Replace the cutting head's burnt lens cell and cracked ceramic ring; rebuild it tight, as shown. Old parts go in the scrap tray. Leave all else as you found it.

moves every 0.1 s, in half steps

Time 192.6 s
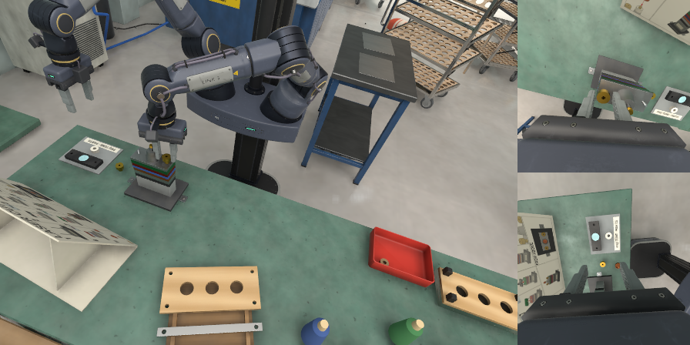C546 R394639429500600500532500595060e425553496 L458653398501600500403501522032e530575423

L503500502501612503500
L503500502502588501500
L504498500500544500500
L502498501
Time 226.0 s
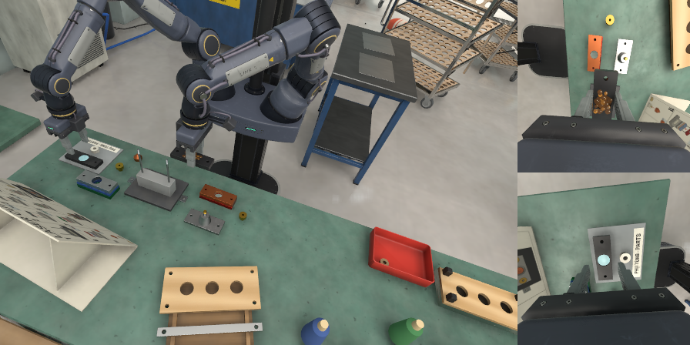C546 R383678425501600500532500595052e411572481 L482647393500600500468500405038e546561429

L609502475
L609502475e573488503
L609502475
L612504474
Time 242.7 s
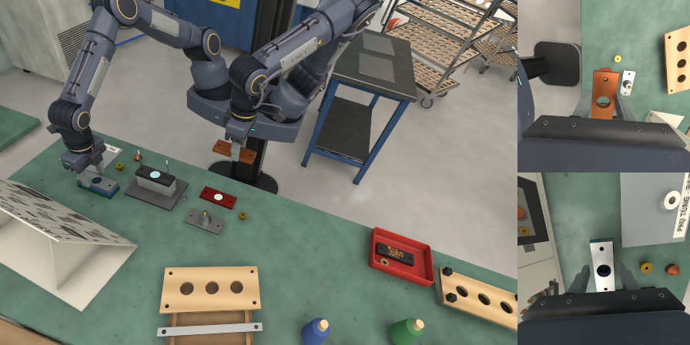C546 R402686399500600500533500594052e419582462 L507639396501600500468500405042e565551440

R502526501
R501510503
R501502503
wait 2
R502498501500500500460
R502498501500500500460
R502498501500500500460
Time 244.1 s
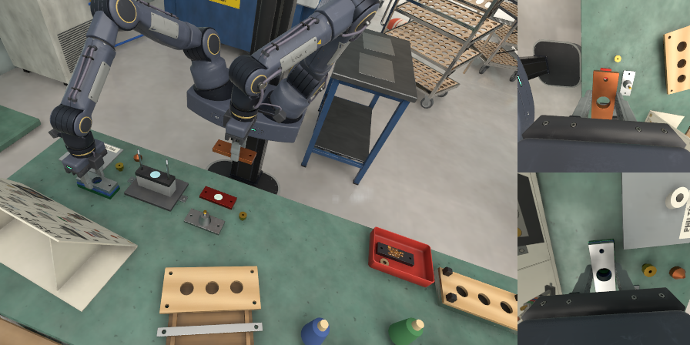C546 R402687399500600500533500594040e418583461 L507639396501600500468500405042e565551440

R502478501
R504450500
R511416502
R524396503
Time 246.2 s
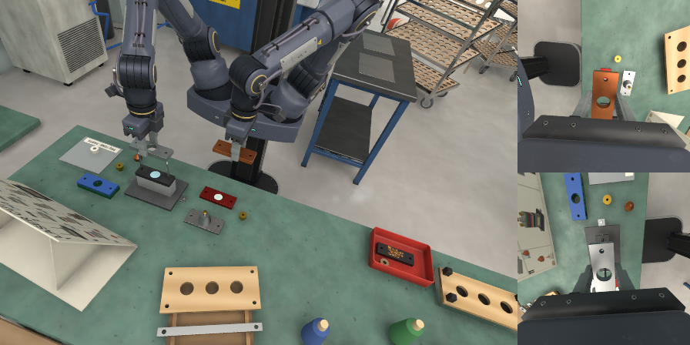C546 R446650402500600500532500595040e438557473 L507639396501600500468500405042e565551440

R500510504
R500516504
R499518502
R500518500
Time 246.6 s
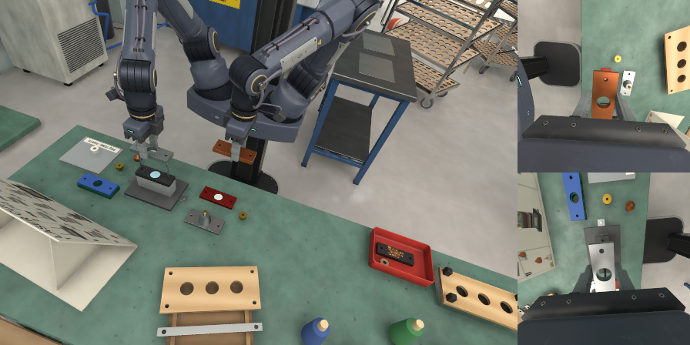C546 R446653402500600500532500595040e437558472 L507639396501600500468500405042e565551440

R501522503
R501522503
R501516503
R501508503
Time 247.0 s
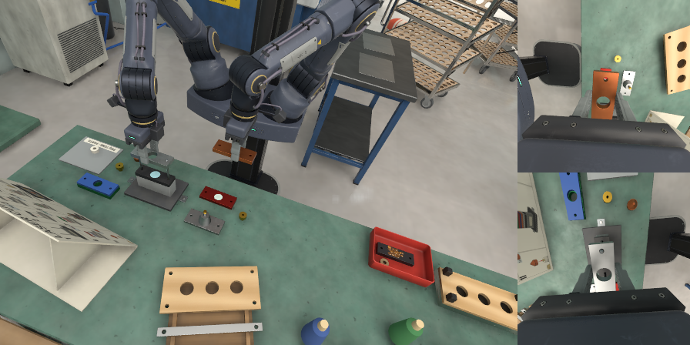C546 R446657402500600500532500595040e437559470 L507639396501600500468500405042e565551440

hold
hold
R501500503
R502496501
hold
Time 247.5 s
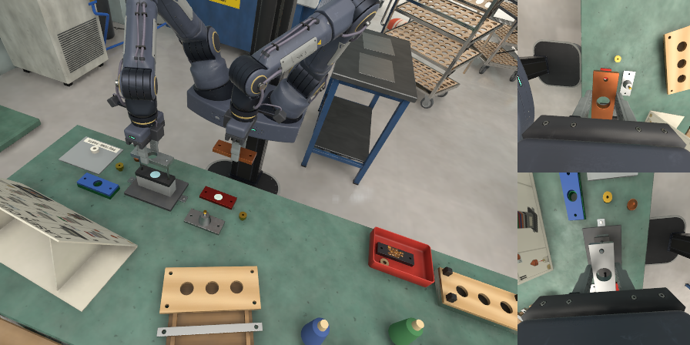C546 R446657402500600500532500595040e437559470 L507639396501600500468500405042e565551440

hold
R501500503
R501504503
R501504503
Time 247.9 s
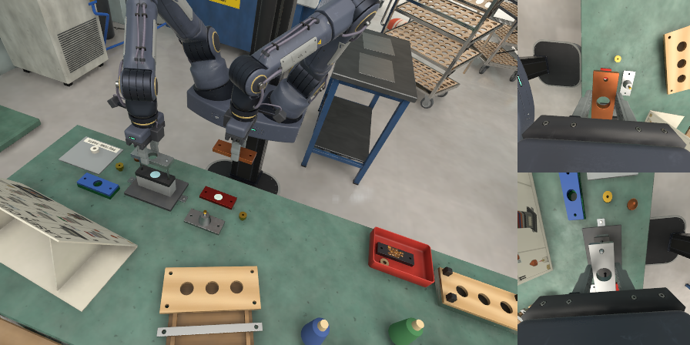C546 R446658402500600500532500595040e437559470 L507639396501600500468500405042e565551440

hold
hold
R501526503
R501556503
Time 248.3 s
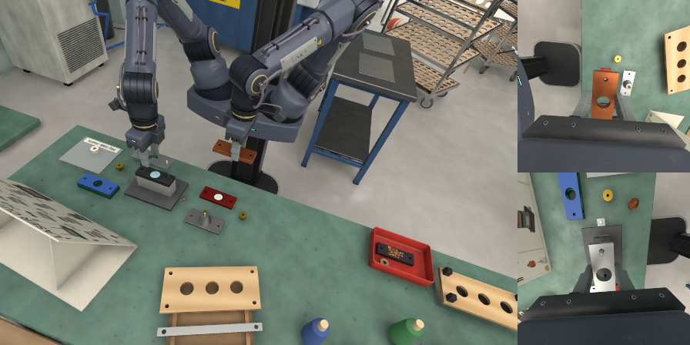C546 R446662402500600500532500595040e437560469 L507639396501600500468500405042e565551440

R501570503
R501562503
R501542503
R501522503
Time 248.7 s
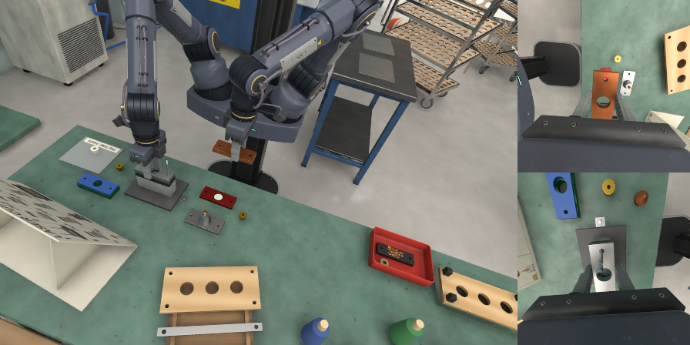C546 R446674402500600500532500595040e436565463 L507639396501600500468500405042e565551440

hold
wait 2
R501500503500498500516
hold
hold
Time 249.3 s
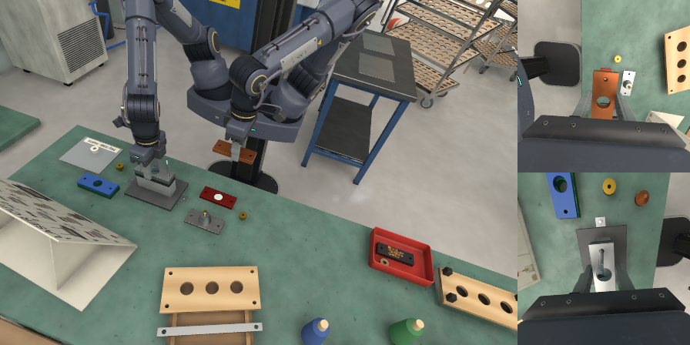C546 R446674402500600500531500595042e436566463 L507639396501600500468500405042e565551440

hold
hold
hold
R500486500
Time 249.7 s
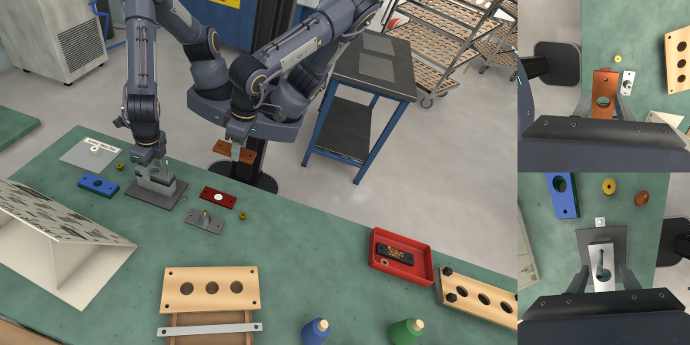C546 R446674403500600500531500595056e436566463 L507639396501600500468500405042e565551440

R500464500
R502434501
R501410503
R499402502 L491494504
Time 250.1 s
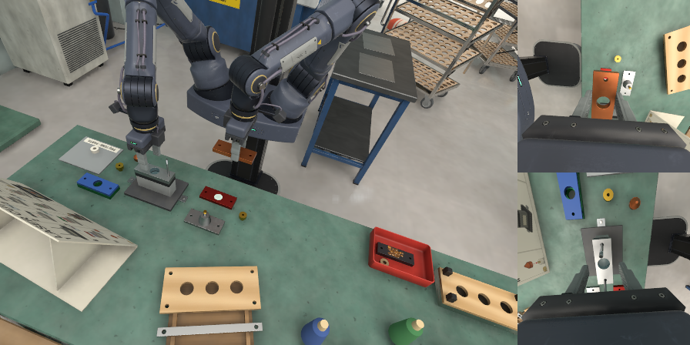C546 R445659402500600500531500595056e437561468 L507639396501600500468500405042e565551440

R497412501 L468494506
R479440499 L439494507
R447466498500502500500 L413496508
R419494498 L398496510
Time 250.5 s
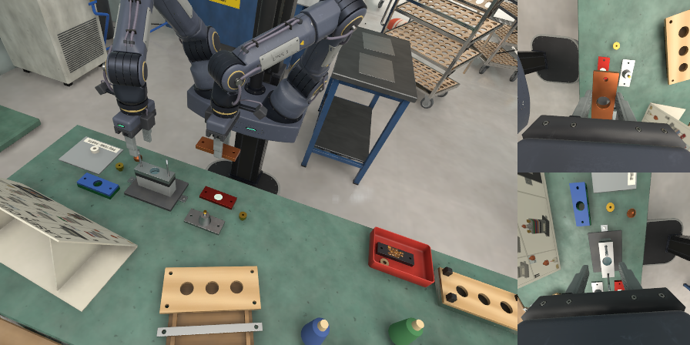C546 R438648402500600500532500595056e436557473 L493638397501600500468500405042e558553437

R404514496 L394498513
R400532495 L394500513501500503500
R404542496500502500500 L397502512
R407550495 L395506511
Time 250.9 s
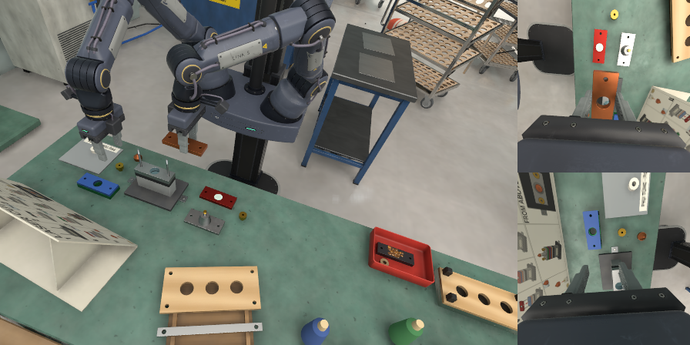C546 R418656400500600500533499595056e428563472 L471639399500600501468501405042e541559433

R412560495 L395512511
R425572496 L405520510
R445580497 L422530509
R468574499499502502500 L446536507
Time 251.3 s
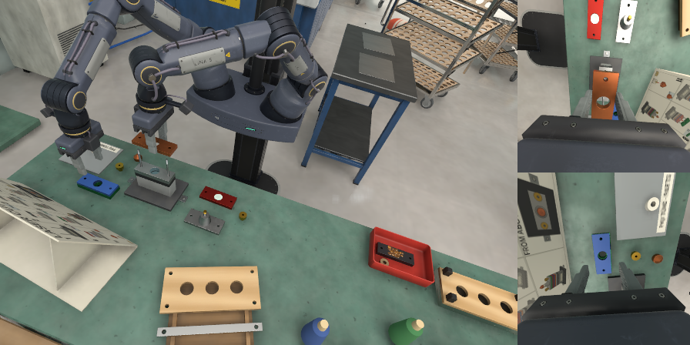C546 R403672399501600501533499595056e421574467 L451645401500600501468501405042e523570432

R487554502 L476534504
R499528502 L497520501
R503512502 L504506500
hold
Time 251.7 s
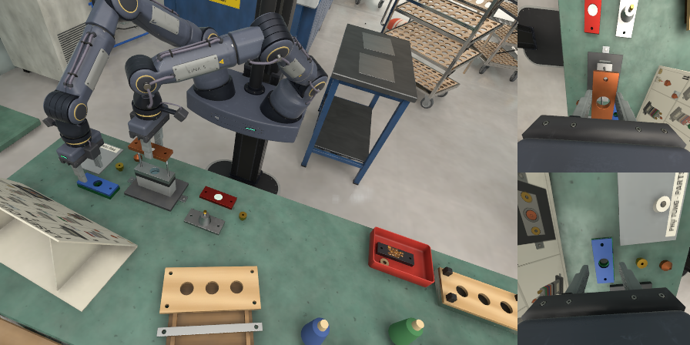C546 R402678399500600500533500594056e419578464 L450650401500600500468500405042e520573432

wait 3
R503496499
R504496500 L503496502
R504496500
hold
hold
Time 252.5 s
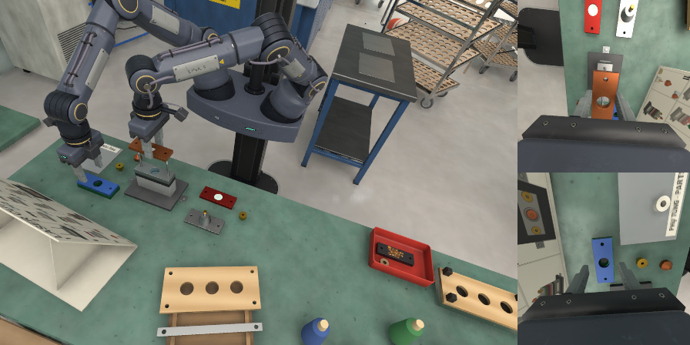C546 R402677399500600500533500594056e419578464 L450650401500600500468500405042e520573432

hold
R504512500 L506504501
R504528500 L506512501500498500500
R503544502 L506516501
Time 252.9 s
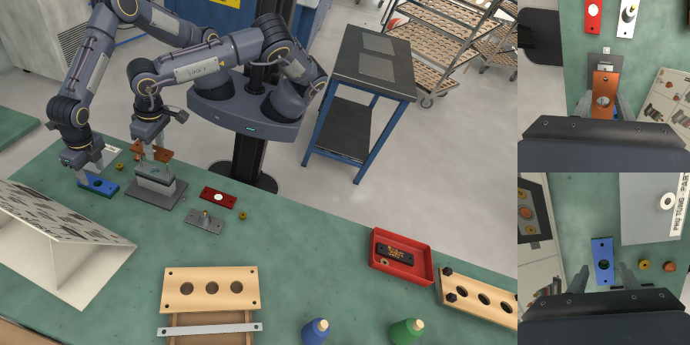C546 R402682399500600500533500594056e419579463 L450652401500600500469500405042e520573431

R502548501 L503514502
R502538501 L503518502
R502526501 L503522502
R502510501 L503518502
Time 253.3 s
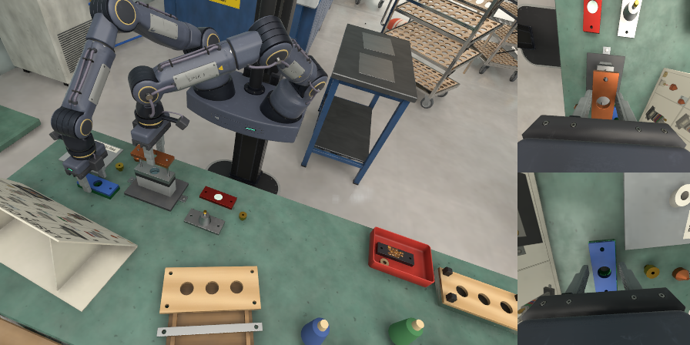C546 R402689399500600500533500594056e418584461 L450657401500600500469500405042e519575431

L503510502
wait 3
R502498501500500500460
R502498501500500500460
R503498502500500500460
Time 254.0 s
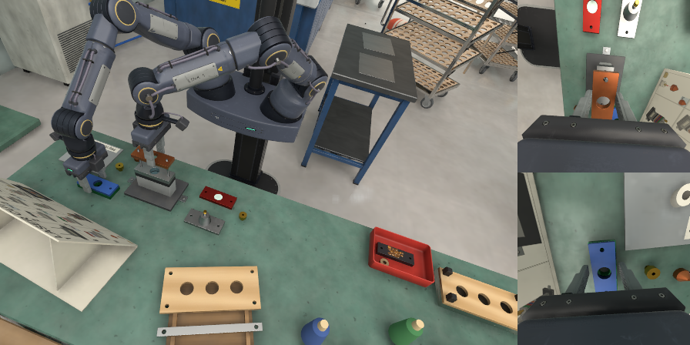C546 R402689399500600500533500594056e418584461 L450657401501600500469500405042e519575431

hold
hold
R502498501500500500460
R502498501500500500490
R502498501500500500490
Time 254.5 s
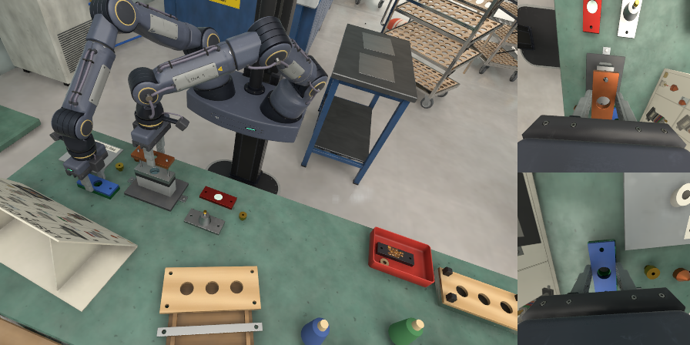C546 R402690399500600500533500594043e418584461 L450657401501600500469500405042e519575431

R502490501500500500490 L502500501
R502476501 L502494501
R500454504 L502492501
R494430513
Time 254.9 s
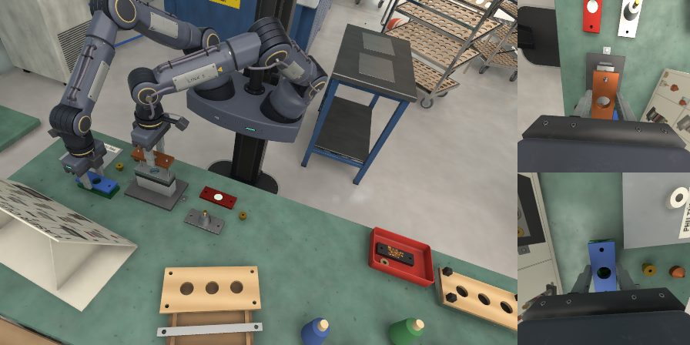C546 R402685399500600500533500594043e418582462 L450657401500600501469501405042e519575430

R486412522500498500500 L502496501
R482402529 L502502501
R480402532 L502504501
R478404531
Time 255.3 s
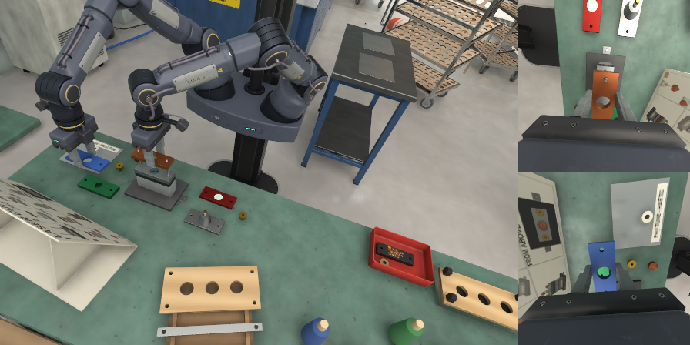C546 R398666404500600500533500595043e419571471 L450658401500600501469501405042e519576430

R477404533
R476402535500498500500
R478408536
R478418536
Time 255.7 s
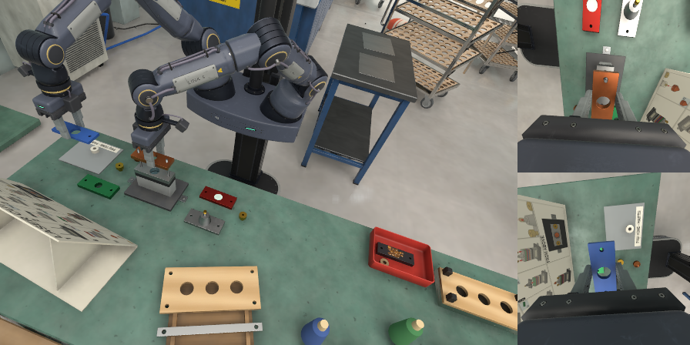C546 R393646411500600500532500595043e420563481 L450658401500600501469501405042e519576430

R480440530
R486470522
R494492513
hold
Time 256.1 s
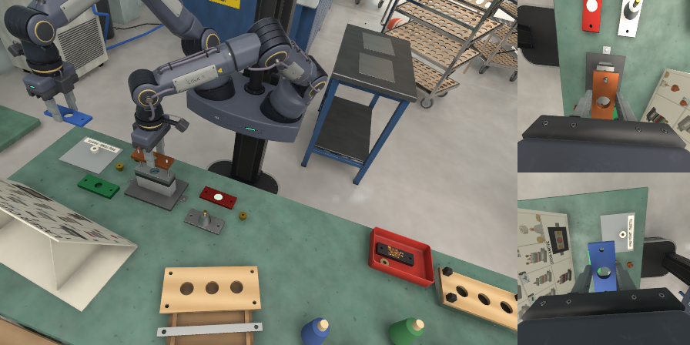C546 R389639416500600500532500595043e421560486 L450658401500600500469501405042e519576430

hold
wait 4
R503500502
hold
hold
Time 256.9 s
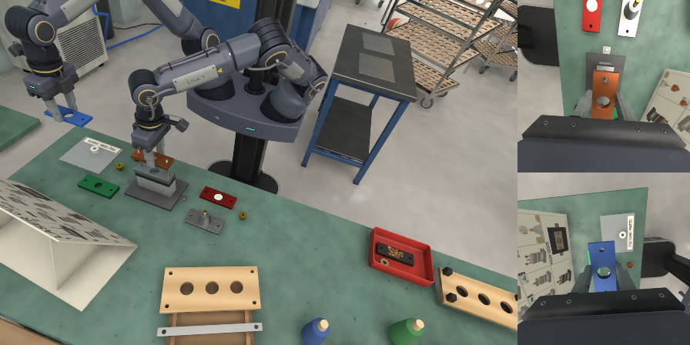C546 R389639416500600500532500595043e421560486 L450658401500600500469501405042e519576430

hold
L503518502
L503540502
L503550502
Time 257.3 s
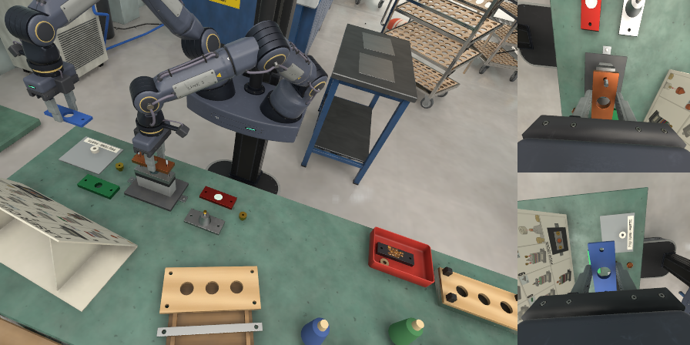C546 R389639416500600500532500595043e420560486 L450664401500600501469501405042e518577429

L503546502
L503530502
L503516502
L502502501
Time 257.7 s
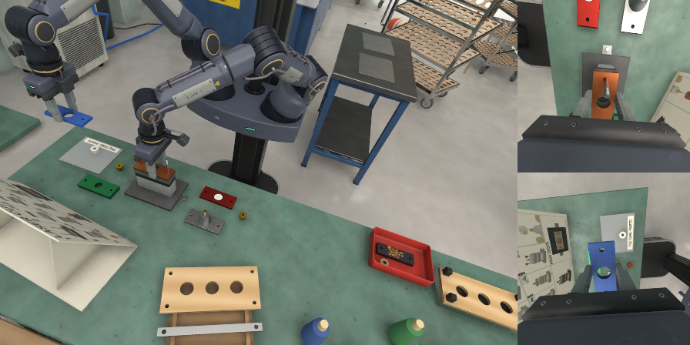C546 R389639416500600500532500595043e421560486 L450670401500600500469500405042e517580428

hold
hold
L503502502498500499516
hold
hold
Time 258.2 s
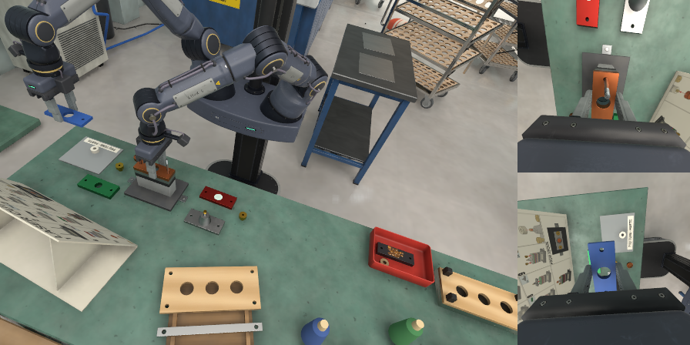C546 R389639416500600500532500595043e420560486 L450670401499600500469500405042e517580428

L503502502501500498500
hold
hold
L503484502
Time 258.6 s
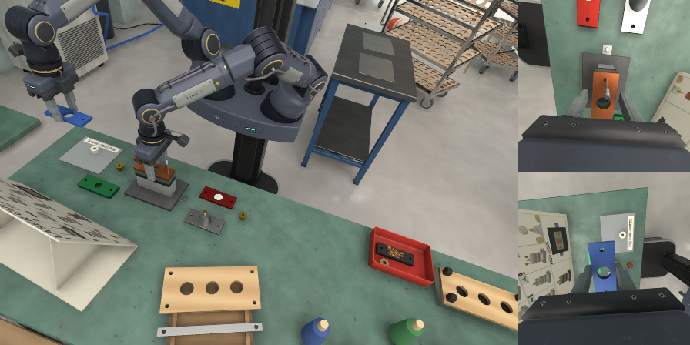C546 R389639416500600500532500595043e420560486 L450671401500600500469500405058e517580428

L503462502
R514496499 L502434501e514482504
R535496493 L502410501
R562496486 L507410500
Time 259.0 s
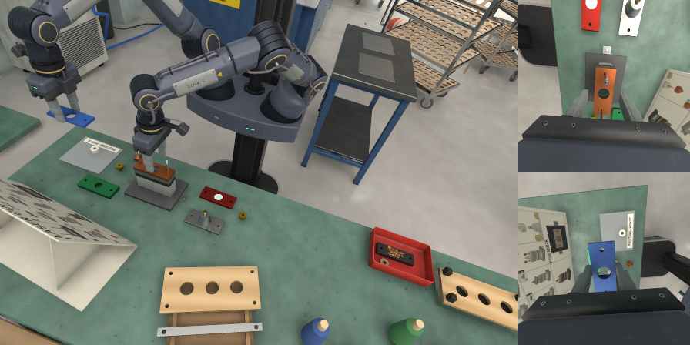C546 R392639415500600500532500595043e421559486 L450659401500600500469500405058e520576429

R587496480 L516430500
R602496475 L539462498
R604498475 L571494494
R603502476 L596518493500502500500
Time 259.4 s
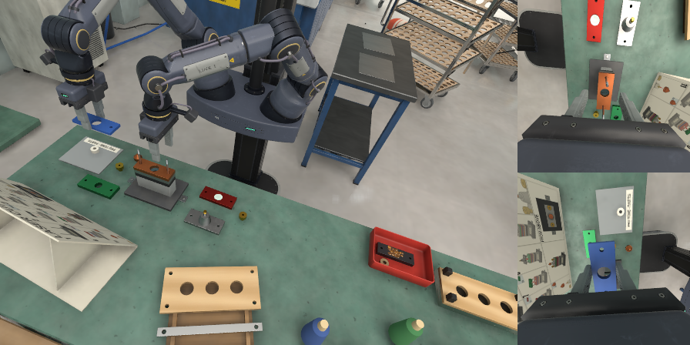C546 R412639410500600500532500595043e427556484 L458650400500600500469500405058e527569430

R603504476 L603532493
R605508477 L602542494
R602512478 L597548494
R595522478 L597554494500502500500
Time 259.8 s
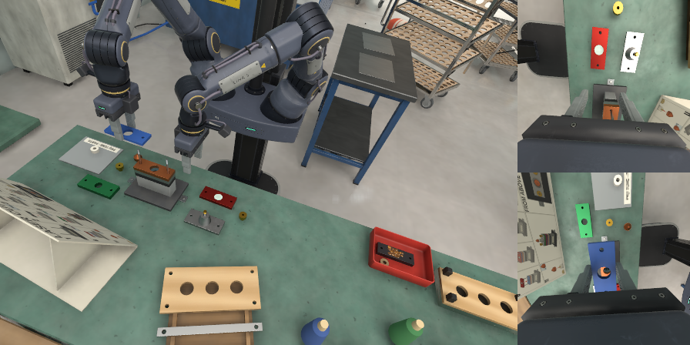C546 R433641405500600500532500595043e433555479 L479658399500600500468500405058e542563428

R584532481 L593558493
R558536489 L583564494
R526534495 L568570497
R507526500 L548566499
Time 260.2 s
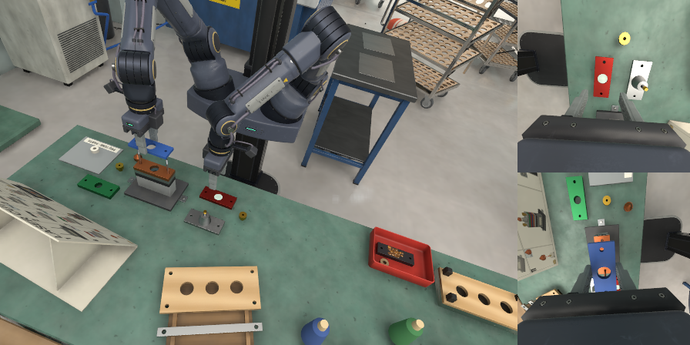C546 R446648402500600500532500595043e437557473 L496672397500600500467500406058e550564425

R499512502 L522552502
L507532504
L501512503
hold
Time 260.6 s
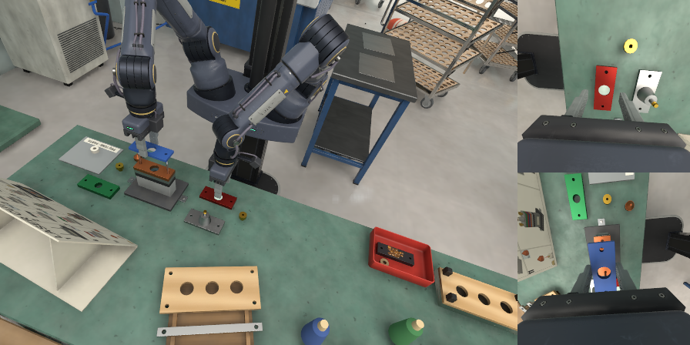C546 R446650402500600500532500595043e436558473 L499680397500600500467500406058e549566423

L500498500500502500500
hold
hold
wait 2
R499498502 L499500502
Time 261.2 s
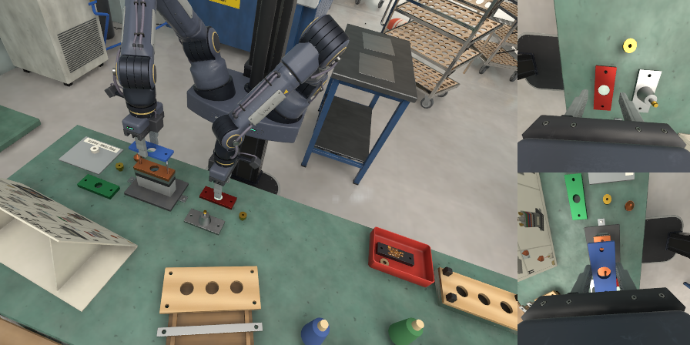C546 R446650402500600500532500595043e436558473 L499680397500600500466500406058e549567423

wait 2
R501498503
hold
L501500503
R503506502 L501514503
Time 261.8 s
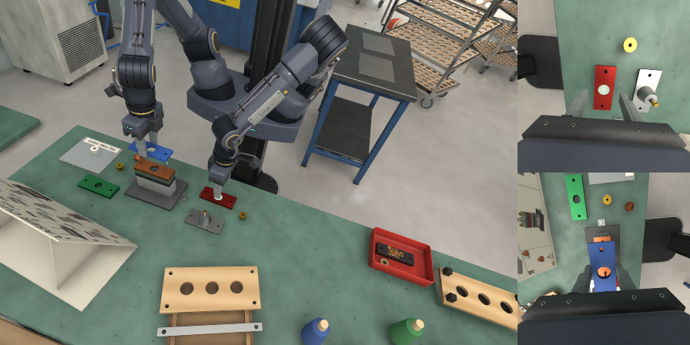C546 R446650402500600500532500595043e436558473 L499681397500600500466500406058e549567423

R503516502 L500530500
R503520502 L500546500
R502518501 L502552501
R501520503 L501544503
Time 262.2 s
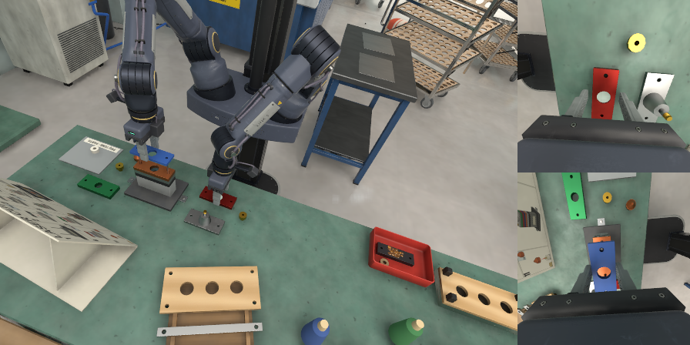C546 R446654402500600500532500595043e436559471 L499690397500600501466501406058e546572420

R501524503 L502526501
R502520501 L501512503
R502512501
hold
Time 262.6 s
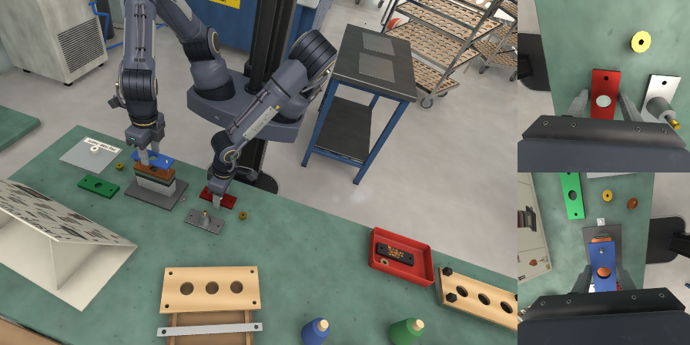C546 R446658402500600500532500595043e436560470 L499693397500600500466500406058e544574418

R501500503
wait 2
L502498501500500500460
L502498501500500500460
L502498501500500500460
hold
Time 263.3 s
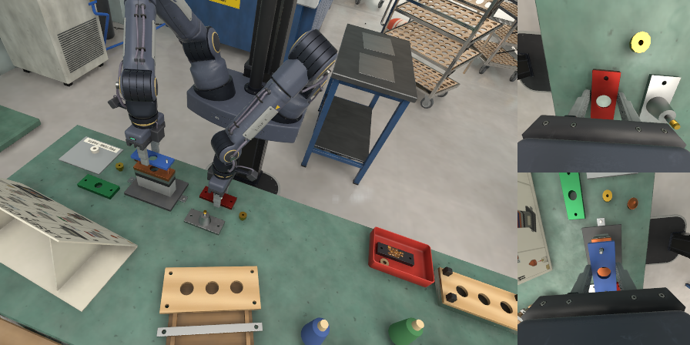C546 R446658402500600500532500595043e436560470 L499693397500600501466500406046e544574418

L499498502500500500460
L499498502500500500490
R502504501 L501496503498500499490
R502530501 L502486501498500499490
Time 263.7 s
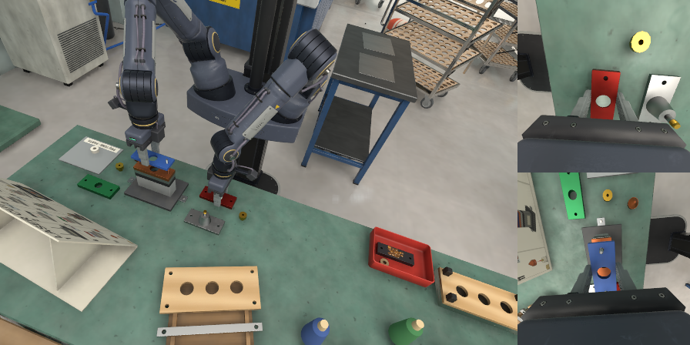C546 R446659402500600500532500595043e436560470 L499693397500600500466500406046e544574419

R501556503 L502470501
R501550503 L504444500
R501524503 L509422501
L514408499500498500500
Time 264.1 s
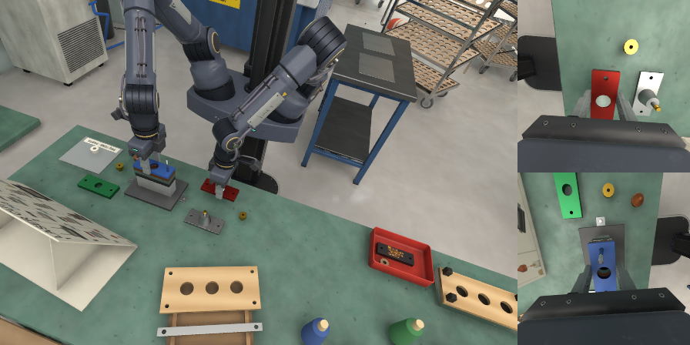C546 R446668402500600500532500595043e435564466 L500680397500600500466500406046e548567422

R501502503 L516404500
L517404499502498501500
L516406500
L517406499500498500500
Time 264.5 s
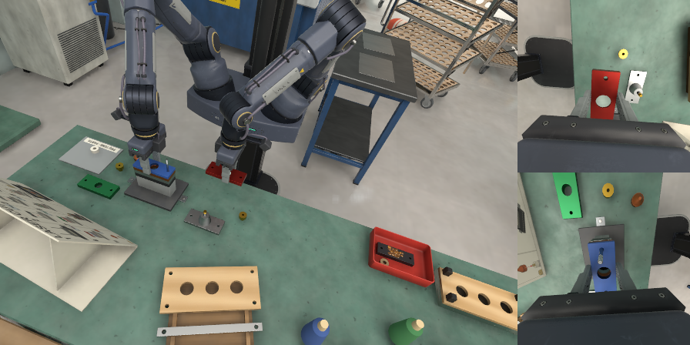C546 R446668402500600500532500595043e435564466 L503660397500600500468500405046e558558430

L517404499
L516408500
L516416500
L512438500
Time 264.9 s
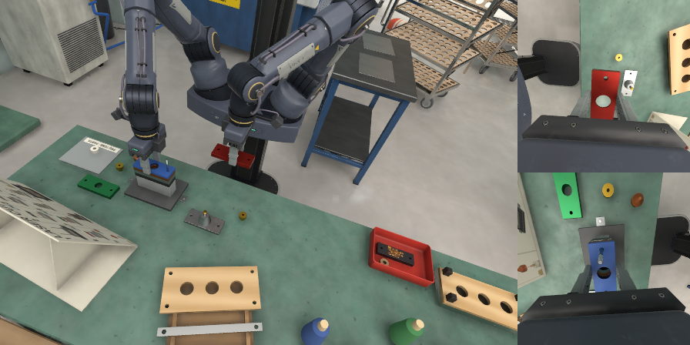C546 R446668402500600500532500595043e435564466 L507642396500600500468500405046e565552438

L509464501
L504482500500498500500
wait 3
R501502503500500500517
hold
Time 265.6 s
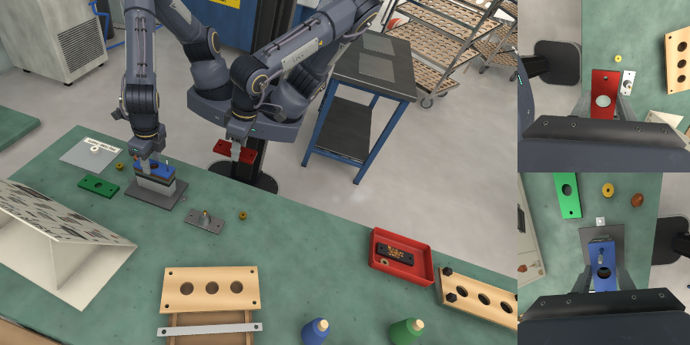C546 R446668402500600500532500595043e435564466 L507639396500600500469500405046e566551440

hold
hold
hold
L501498503
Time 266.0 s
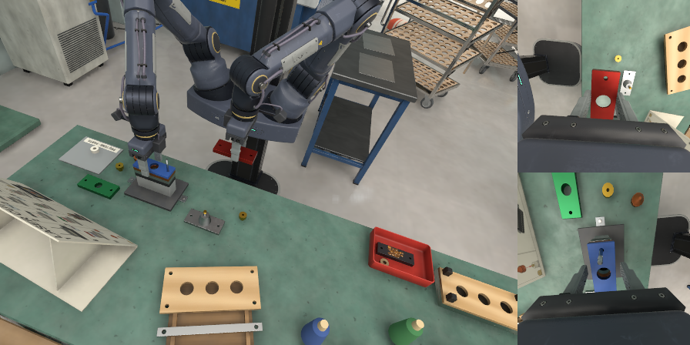C546 R446668402500600500532500595060e435564466 L507639396500600500469500405046e566551440

R502486501
R502466501
R502442501 L489498503
R501420503 L466496505
